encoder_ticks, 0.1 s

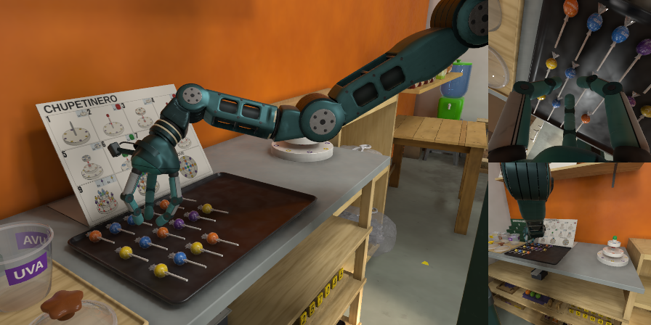R joints -60 50 54 39 -66 133, 316 594 891, -8 23 -97, 24 -94 -24, 29, tips 0 -23 152, 19 11 152, -20 11 153. Torso joints 622. Base. Camera -361 793 1237, 80 -50 -33, -53 -85 -1
1362,2620,2667,2488,1293,3561,29,0,-23,152,19,11,152,-20,11,153,622,0,0,2048

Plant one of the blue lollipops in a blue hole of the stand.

1360,2629,2619,2502,1321,3530,29,0,-23,153,19,12,153,-20,11,153,622,0,0,2048
